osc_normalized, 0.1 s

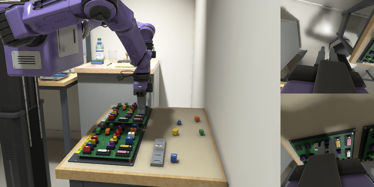R 424 -13 37, 1 -1 -100, -1 -100 1, 14. L 402 365 127, 1 0 -100, 0 -100 0, 19. Base. Camera 560 -996 357, -14 96 -24, 99 14 -1

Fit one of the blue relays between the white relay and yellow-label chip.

[-0.001, -0.005, -0.020, 0.000, 0.000, 0.000, 1.00, 0.000, 0.000, 0.000, 0.000, 0.000, 0.000, 0.61, 0.000, 0.000, 0.000]
